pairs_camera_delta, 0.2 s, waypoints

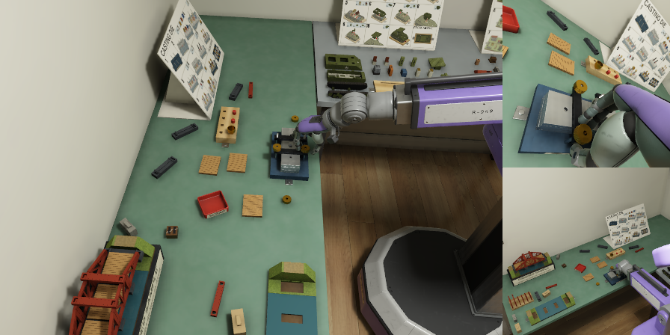R 170 -60 1254, 0 66 75, -86 -39 34, 30, tips 15 25 122, 23 70 123, 6 70 123, -9 31 77, -18 32 68. Base. Camera 975, 2 -66 -75

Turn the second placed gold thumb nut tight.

position x=+0 y=-2 z=+1 rotation rx=+0.1 ry=-30.8 rz=-33.6 grip=+1 thumb thumb_x=-1 thumb_y=-1 thumb_z=+0 index index_x=+0 index_y=+0 index_z=+0 middle middle_x=+0 middle_y=+0 middle_z=+0 ring ring_x=+0 ring_y=+0 ring_z=-1 little little_x=+0 little_y=+0 little_z=+2 | base forward=+0 left=+0 turn_left=+0.0
